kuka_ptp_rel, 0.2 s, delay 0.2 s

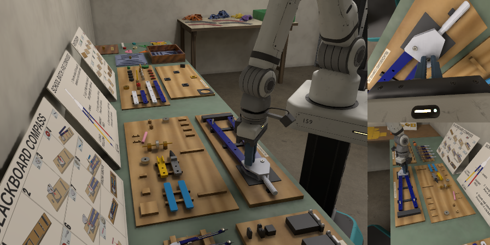R joints 17 31 127 -1 23 71, 453 -122 44, 0 0 -100, 100 5 0, 9. Torso joints 505. Base. Camera 1147 132 511, -74 -50 -44, -55 83 -1

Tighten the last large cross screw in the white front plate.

PTP_REL {A1 0.01, A2 0.02, A3 -0.01, A4 0.05, A5 -0.01, A6 24.00}
GRIP(0.0)
